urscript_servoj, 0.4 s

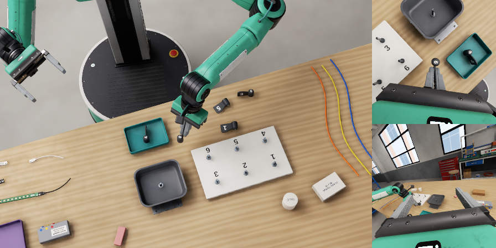R joints 23 18 5 137 -126 71 0, 550 -186 329, 77 63 -7, 62 -78 -10, 110. L joints 69 45 -73 98 -107 73 7, 654 197 78, 25 -25 -94, -69 -72 0, 3. Torso joints 645. Camera 1344 182 1599, -43 1 -90, 14 99 -5
servoj([0.3947, 0.3140, 0.0822, 2.3855, -2.1997, 1.2434, -0.0051]) # right
rq_move(0) # right
servoj([1.2084, 0.7908, -1.2774, 1.7174, -1.8594, 1.2763, 0.1229]) # left
rq_move(248) # left
set_torso([0.645])

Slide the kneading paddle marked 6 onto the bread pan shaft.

servoj([1.2284, 0.7805, -1.2694, 1.7318, -1.8884, 1.3110, 0.2531]) # left
rq_move(255) # left
